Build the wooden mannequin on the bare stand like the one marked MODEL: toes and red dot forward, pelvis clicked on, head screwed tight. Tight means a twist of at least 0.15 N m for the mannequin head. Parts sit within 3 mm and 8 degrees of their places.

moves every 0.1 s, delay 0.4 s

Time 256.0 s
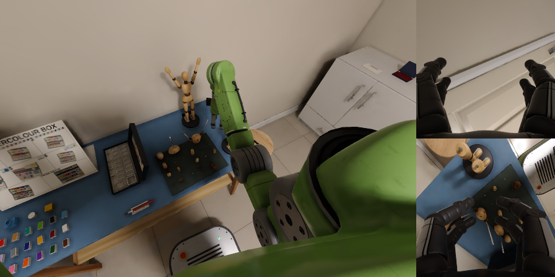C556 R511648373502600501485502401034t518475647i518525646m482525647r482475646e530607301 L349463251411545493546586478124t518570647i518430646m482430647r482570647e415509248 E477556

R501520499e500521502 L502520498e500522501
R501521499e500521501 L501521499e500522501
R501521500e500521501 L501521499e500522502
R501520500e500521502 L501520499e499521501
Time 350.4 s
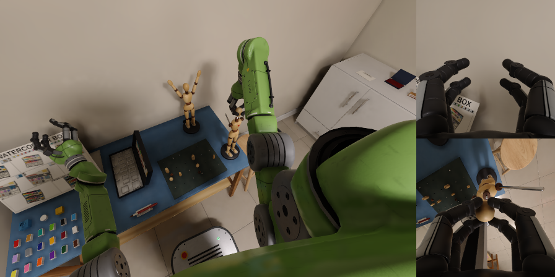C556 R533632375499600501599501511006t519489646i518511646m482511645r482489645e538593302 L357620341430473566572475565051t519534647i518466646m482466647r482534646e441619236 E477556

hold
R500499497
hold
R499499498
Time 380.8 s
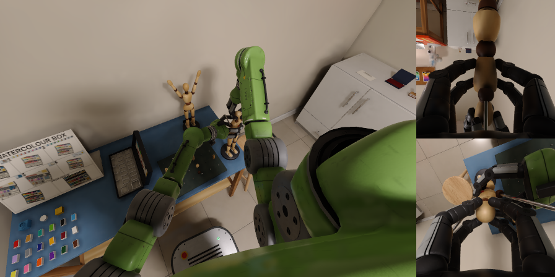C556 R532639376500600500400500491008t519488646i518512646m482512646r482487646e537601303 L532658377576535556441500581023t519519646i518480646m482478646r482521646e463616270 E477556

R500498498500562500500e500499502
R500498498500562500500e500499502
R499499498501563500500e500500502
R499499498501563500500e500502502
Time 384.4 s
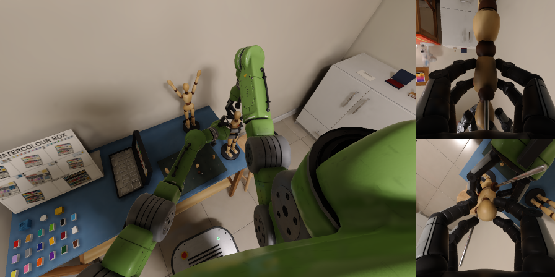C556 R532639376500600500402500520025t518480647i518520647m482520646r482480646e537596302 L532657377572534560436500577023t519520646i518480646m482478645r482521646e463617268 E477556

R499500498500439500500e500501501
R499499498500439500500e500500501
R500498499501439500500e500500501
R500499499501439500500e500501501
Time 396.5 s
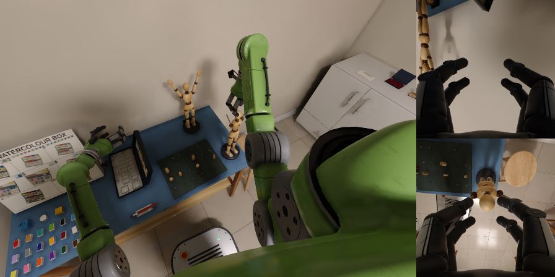C556 R532630377500600500581500559037t518474647i518526647m482527647r482474647e537596305 L392648359501534594400501501056t519536647i518464647m482464646r482536646e438623238 E477556

L471500498500493500500
L485500498
L495499499500498500500
hold
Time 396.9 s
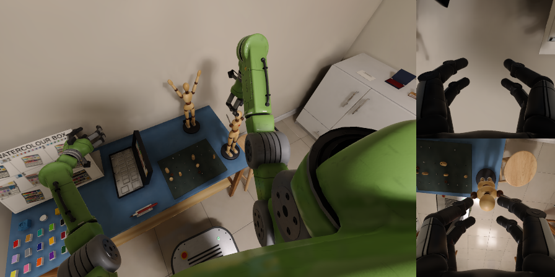C556 R532630376500600500581500559037t518474647i518526647m482527647r482474647e537596305 L368648358485534593401501484056t519536647i518464647m482464646r482536646e430623243 E477556

hold
L501499499
hold
R500500500
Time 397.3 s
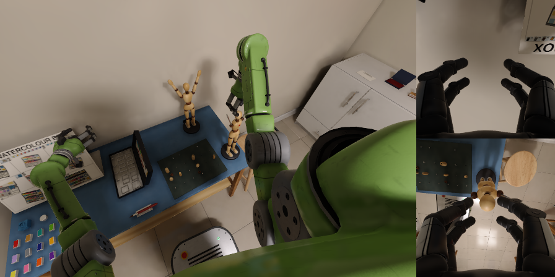C556 R533630376500600500581500559037t518474647i518526647m482527647r482474647e538596304 L360648358480534592402501478056t519536647i518464647m482464646r482536646e427622245 E477556

R501500500 L501500499
hold
hold
hold
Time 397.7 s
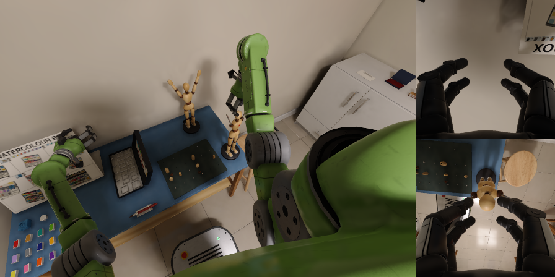C556 R532630376500600500581500559037t518474647i518526647m482527647r482474647e537596305 L360648358479534592403501478056t519536647i518464647m482464646r482536646e427622245 E477556

R492494505499496500500t500505500i500495500m500495500r500505500
R482489512498490499500
R467488519497481498500t500501500i500497499m500498500r500502500
R456495521497473497500t500505499i500491498m500492498r500508498
R450512515496468497500t500501500i500499500m500498500r500501500
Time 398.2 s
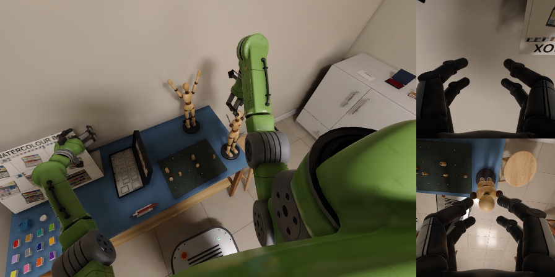C556 R533630377500600500581500559037t518474647i518526647m482527647r482474647e537596305 L360648358479534592403501478056t519536647i518464647m482464646r482536646e428622245 E477556

R449529506496466497500t500505499i500493498m500493498r500506498e472507513 L500499499
R454542497497465497500t500499501i500503501m500502501r500498501
R459548491498464497500
R465553487498464497500
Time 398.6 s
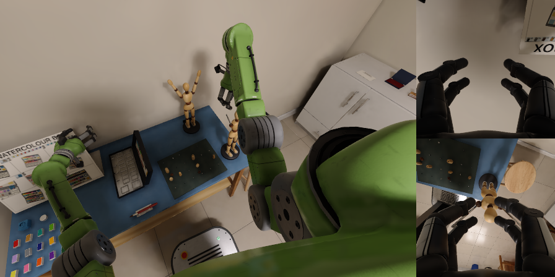C556 R521627384503600496564501577028t518478646i518521646m482522646r482478646e531589314 L360648358479534592403501478056t519536647i518464647m482464646r482536646e427622245 E477556

R468555485499465497500t500499500
R471556483501465498500
R474557481502465498500e491533476
R477558479503467499500e495532474
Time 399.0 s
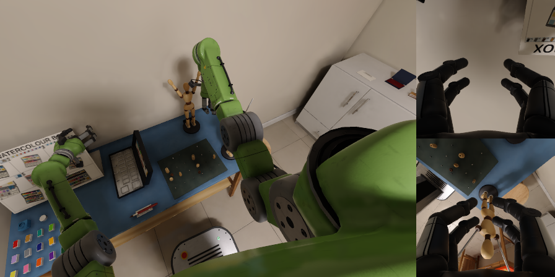C556 R502642384512599493521504598024t518480647i518519646m482520646r482480646e521594317 L361648357479534592403501478056t519536647i518464647m482464646r482536646e428622245 E477556

R480559477504471500500
R483559476504482501500
R487558477
R493555478502499502500
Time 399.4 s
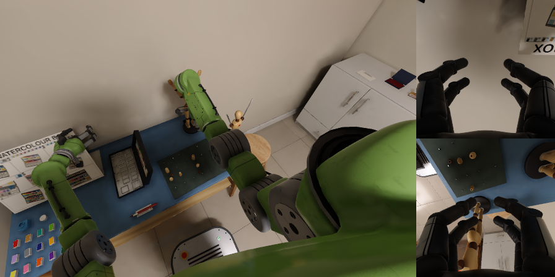C556 R490665378518598500472505596026t518479647i518521647m482521647r482479647e515607310 L361648358479534592403501478056t519536647i518464647m482464646r482536646e428622245 E477556

R498549481502500502500
R502538488
R502526494
R502512498
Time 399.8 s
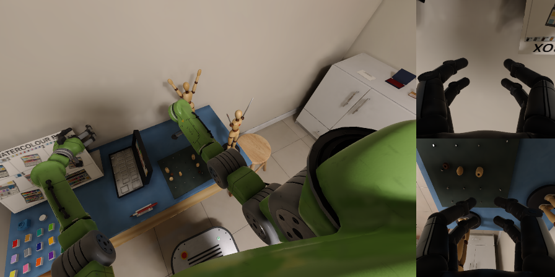C556 R482688370518598508447502585027t518479647i518521647m482521647r482479647e514618301 L361647358479534592403501478056t519536647i518464647m482464646r482536646e428622245 E477556

R501504498
hold
hold
hold
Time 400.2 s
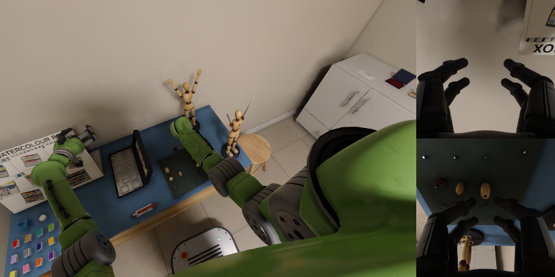C556 R481704365517598510447501585027t518479647i518521647m482521647r482479647e515625298 L361648358479534592403501478056t519536647i518464647m482464646r482536646e428622245 E477556

hold
R502499500
hold
hold
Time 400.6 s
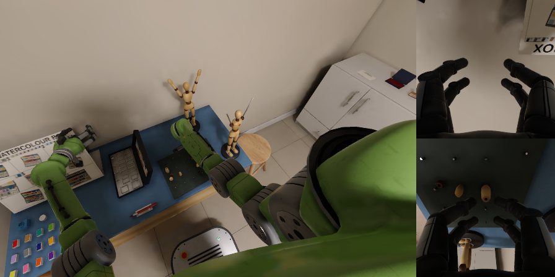C556 R481705365516598510447500585027t518479647i518521647m482521647r482479647e515625297 L361648358479534592403501478056t519536647i518464647m482464646r482536646e428622245 E477556

hold
R501506500
R501511500e496496505
R501514500e496496505
R500511500e497498504
R501509499e498501503
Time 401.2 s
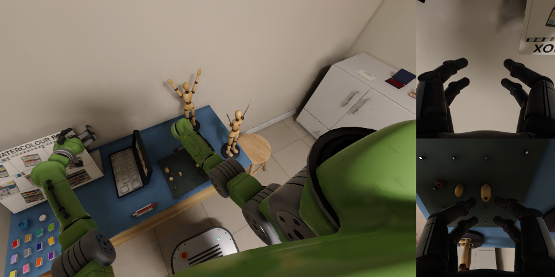C556 R482705365516598510447500585027t518479647i518521647m482521647r482479647e515625297 L361648358479534592403501478056t519536647i518464647m482464646r482536646e428622245 E477556

R500504500t500503500i500497500m500497500r500503500e498500502
Rt500505500i500494500m500495500r500505500e499500501
Rt500505500m500495500r500505500
Rt500505500i500494500m500495500r500505500
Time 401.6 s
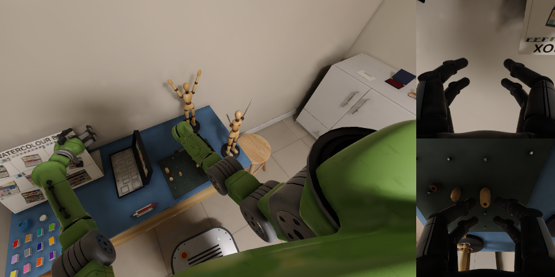C556 R482711365516598510447501585027t518479647i518521647m482521647r482479647e514625299 L361648358479534592403501478056t519536647i518464647m482464646r482536646e428622245 E477556

Rt500505500i500494500m500495500r500505500
Rt500501499i500498499m500499499r500501499
Rt500505497i500492496m500494497r500506497
Rt500509496i500486494m500489495r500511495
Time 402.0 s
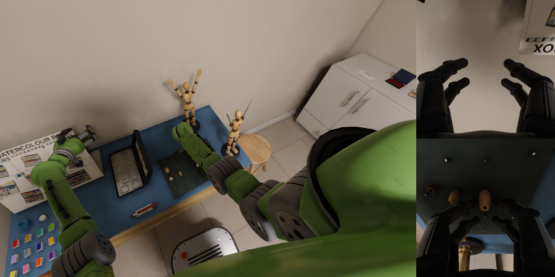C556 R482712365516598510447500585018t518483647i518517647m482517647r482483647e514625299 L361648358479534592403501478056t519536647i518464647m482464646r482536646e428622245 E477556

Rt500512495i500483493m500485494r500514494
R501495499
R501490499
R501483499m500493497
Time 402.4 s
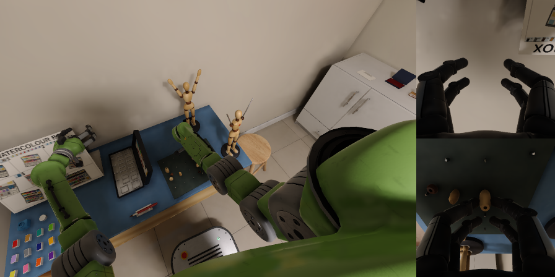C556 R482712365516598510447500585014t518485646i518514647m482513646r482487646e514625299 L361648358479534592403501478056t519536647i518464647m482464646r482536646e428622245 E477556

R501479499
R501472500
R501469499
R501472500
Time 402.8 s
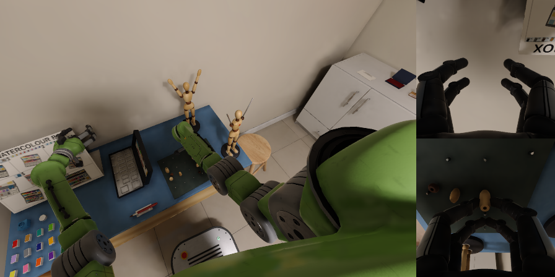C556 R482710365516598510447500585012t518486646i518513646m482506643r482494643e514625299 L361648358479534592403501478056t519536647i518464647m482464646r482536646e428622245 E477556

R500480499
R501489499
hold
hold
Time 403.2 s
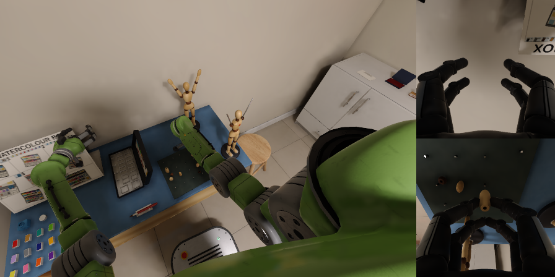C556 R482700365516598510447500585012t518486646i518513646m482506643r482494643e516623297 L361648358479534592402501478056t519536647i518464647m482464646r482536646e428622245 E477556

hold
B500499500
B496492500
B489479500
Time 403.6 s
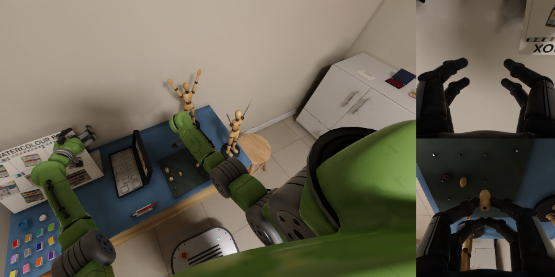C556 R482694365516598510447500585012t518486646i518513646m482506643r482494643e516622296 L361648358479534592403501478056t519536647i518464647m482464646r482536646e428622245 E477556

B481465500
B475456500
B473452499
R504499499 B474453499
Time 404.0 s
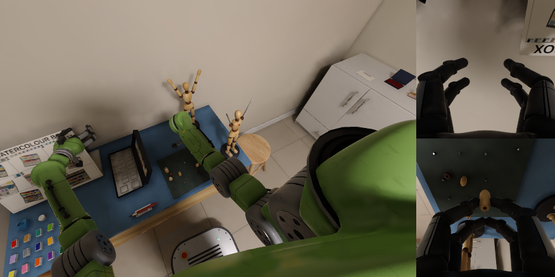C556 R483695365517598510447500585012t518486646i518513646m482506643r482494643e517622296 L361648358480534592403501478056t519536647i518464647m482464646r482536646e429622245 E477556

B479461500
B486475500
B495490500
hold
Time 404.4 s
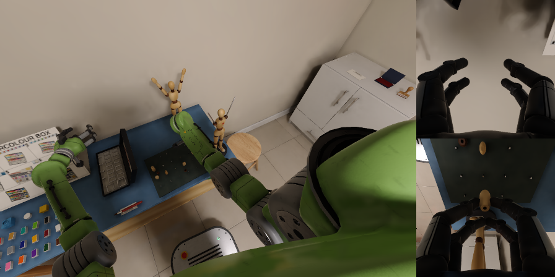C556 R482694365516598510447500585012t518486646i518513646m482506643r482494643e513622297 L361647358479534592402500478056t519536647i518464647m482464646r482536646e425622245 E477556

hold
hold
L506496498500500501500
hold
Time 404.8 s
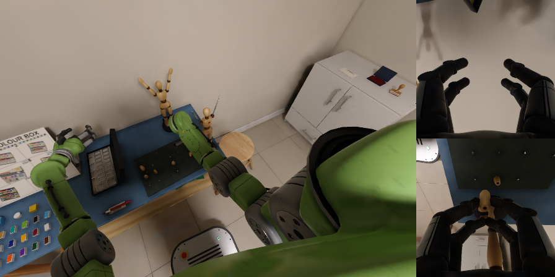C556 R479695366515598510447500585012t518486646i518513646m482506643r482494643e512622297 L359647358479534592403500478056t519536647i518464647m482464646r482536646e425622246 E477556

hold
hold
hold
hold
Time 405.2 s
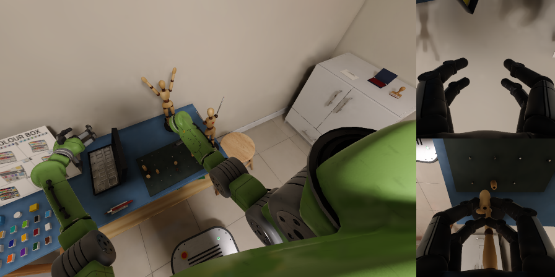C556 R482694365516598510447500585012t518486646i518513646m482506643r482494643e517622296 L361648358479534592403501478056t519536647i518464647m482464646r482536646e429622245 E477556

R499498500
R495490506
R490479515500499500500
R484466527500498500500
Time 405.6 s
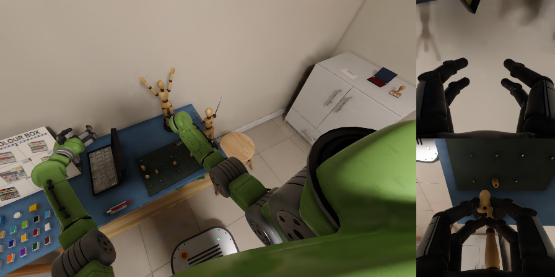C556 R481695365516598510447500585012t518486646i518513646m482506643r482494643e516622297 L360648358479534592403500478056t519536647i518464647m482464646r482536646e428622245 E477556

R483456536500496500500
R487447541500495500500
R496443541500494500500
R507440538500495501500
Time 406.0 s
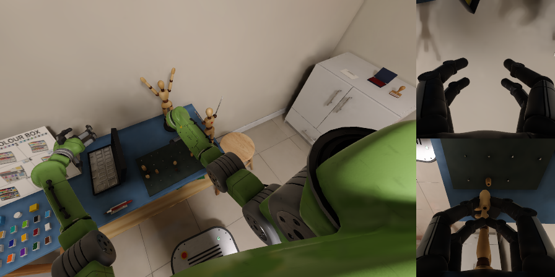C556 R478689370516598510446500584012t518486646i518513646m482506643r482494643e513620300 L361647358479534592403500478056t519536647i518464647m482464646r482536646e428622245 E477556

R516439535500495501500
R525439532500495500500e506459524 Le499501501
R530442529500494500500e509464523
R535443525500494501500e514469519 Le499501502
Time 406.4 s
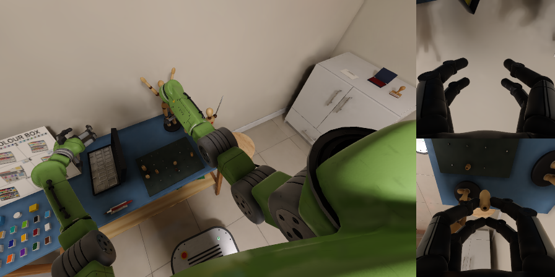C556 R474668386515598511440501580012t518486646i518513646m482506643r482494643e507606313 L361648357479534592403501478056t519536647i518464647m482464646r482536646e429622245 E477556

R539445520499495502500e518472517 Le499502502
R545445516496495506500e525471518 Le499502502
R550448512493495510500e516483513 Le499497502
R556452506491495513500
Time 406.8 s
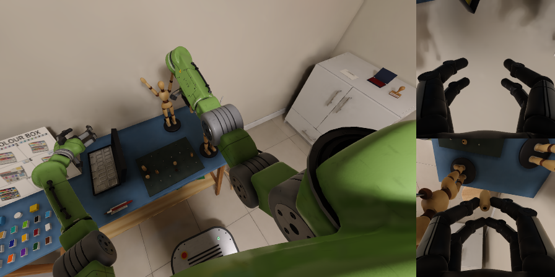C556 R484644400513598512434500575012t518486646i518513646m482506643r482494643e509591322 L361648357479534592403500478056t519536647i518464647m482464646r482536646e428623245 E477556

R559458500490495514500
R557474490490495513500
R549492482491496511500
R528509482493497508500e522505496
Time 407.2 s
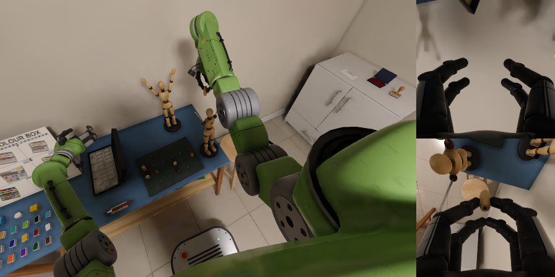C556 R502623406503600507429497570012t518486646i518513646m482506643r482494643e519582329 L361649357479534592403500478056t519536647i518464647m482464646r482536646e428624245 E477556

R508516487496499505500e509514498
R498514493e501512501 Le499499502
R497505497499500500500e500504502
R499501498499500500500
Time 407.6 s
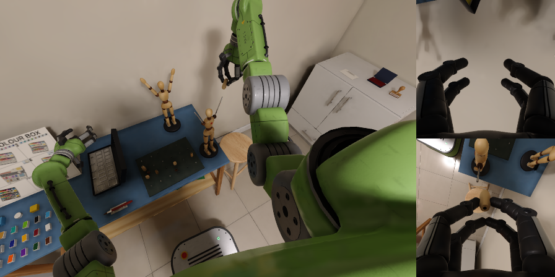C556 R522614402485599494425493566012t518486646i518513646m482506643r482494643e535572331 L360648357479534592403500478056t519536647i518464647m482464646r482536646e427623244 E477556

hold
hold
hold
hold
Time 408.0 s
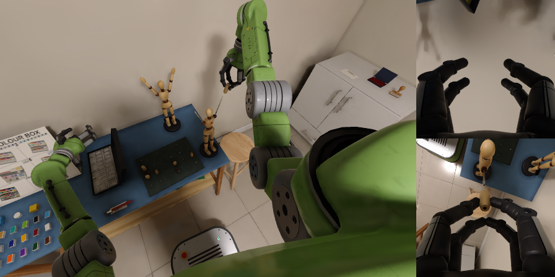C556 R523618400482598491425492566012t518486646i518513646m482506643r482494643e538575330 L361648357479534592403500478056t519536647i518464647m482464646r482536646e428622245 E477556

hold
R499499498
hold
R500499497
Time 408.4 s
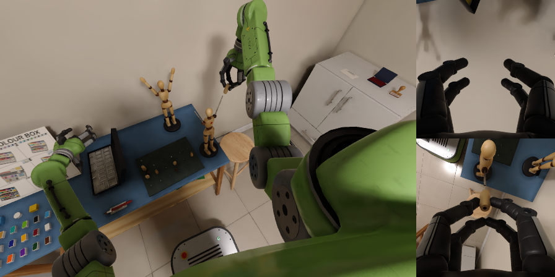C556 R523618400482598491425492566012t518486646i518513646m482506643r482494643e537575331 L360648357479534592403500478056t519536647i518464647m482464646r482536646e428622245 E477556

hold
R501499498
R499499496
R495498492
R493500491499500501500
